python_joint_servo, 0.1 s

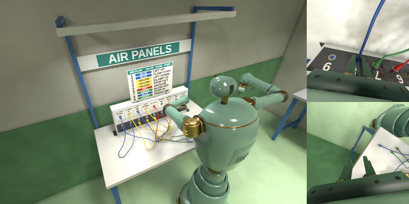R joints 94 105 -76 115 137 -110 6, 323 -498 277, 15 14 -98, -64 77 1, 31. L joints 85 2 -97 69 81 -84 98, 589 -29 105, 43 0 -90, 2 100 1, 14. Torso joints 339. Base. Camera -474 731 1079, 76 -34 -55, -44 -90 -4
right.servo_j([1.635, 1.836, -1.321, 2.012, 2.395, -1.912, 0.113])
right.gripper.move(0.031)
left.servo_j([1.489, 0.032, -1.697, 1.198, 1.414, -1.465, 1.715])
left.gripper.move(0.014)
torso.move(0.339)
base.move(0.000, 0.000, 0.000)

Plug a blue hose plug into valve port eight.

left.servo_j([1.482, 0.027, -1.698, 1.188, 1.404, -1.456, 1.714])
left.gripper.move(0.000)
